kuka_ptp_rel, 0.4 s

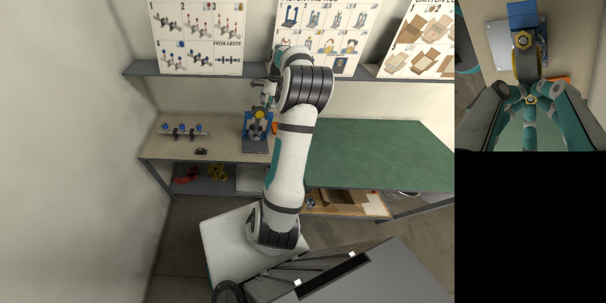R joints 28 30 76 0 74 54, 601 -284 258, 0 1 -100, 14 -99 -1, 14, tips 0 -13 147, 14 -5 146, 11 12 147, -9 12 145, -13 -4 146. Torso joints 613. Base. Camera 12 161 771, 57 -20 -80, -33 -94 0

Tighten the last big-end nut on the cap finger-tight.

PTP_REL {A1 0.00, A2 -0.05, A3 0.08, A4 0.07, A5 0.06, A6 5.55}
GRIP(0.0)
SET_index({index_x 0.4, index_y 1.4, index_z -0.5})
SET_middle({middle_x -1.6, middle_y 0.4, middle_z -1.3})
